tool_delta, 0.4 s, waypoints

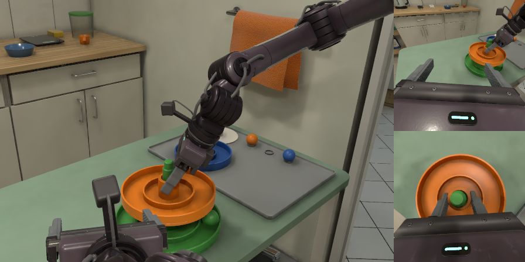R -44 458 736, -49 87 3, 6 0 100, 45. L -115 346 444, -30 29 91, 95 5 30, 110. Base. Camera 573, 2 42 91, 100 -4 0

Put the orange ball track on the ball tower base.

R487500521500500500513 L500500500500500500500 B500500500
